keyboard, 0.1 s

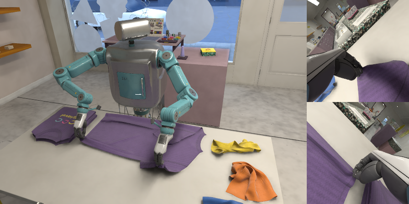R -442 777 1036, 0 100 0, -33 0 -95, 0, tips 16 44 122, 21 55 125, 4 53 124. L 4 736 767, 0 100 0, 32 0 95, 0, tips 18 -49 121, 21 -58 126, 5 -44 121. Base. Camera 1618, -2 48 88, 100 4 0

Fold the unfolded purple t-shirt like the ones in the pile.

R> d1 r3 w1 L> d2 r9 w5
